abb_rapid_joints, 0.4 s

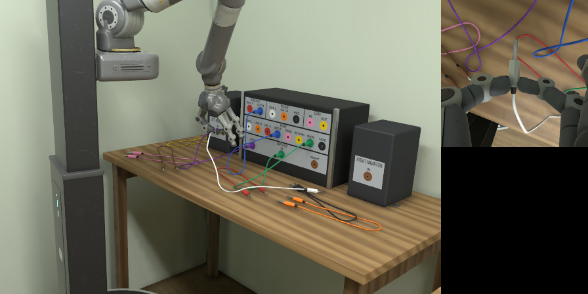R joints 52 60 44 140 60 -30 -12, 427 34 164, 21 22 -95, 53 -84 -8, 7, tips 0 -17 158, 30 94 176, 0 14 161, -30 95 176. Torso joints 989. Camera -419 -1528 599, 47 84 -27, 88 -48 3
MoveAbsJ [51.6,60.1,43.9,139.6,59.7,-29.7,-11.6], vmax, fine, tool0;
g_MoveTo 6.9;
Set_thumb [0.0,-16.6,157.8];
Set_index [30.3,94.4,176.3];
Set_middle [0.0,13.6,160.9];
Set_ring [-30.3,94.7,176.0];
Set_torso [988.8];

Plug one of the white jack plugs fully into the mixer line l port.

MoveAbsJ [61.9,68.2,53.1,140.0,52.1,-34.1,2.2], vmax, fine, tool0;
g_MoveTo 0.0;
Set_thumb [0.0,3.9,144.5];
Set_index [30.3,94.3,176.4];
Set_middle [0.0,-18.7,136.5];
Set_ring [-30.3,94.8,175.6];
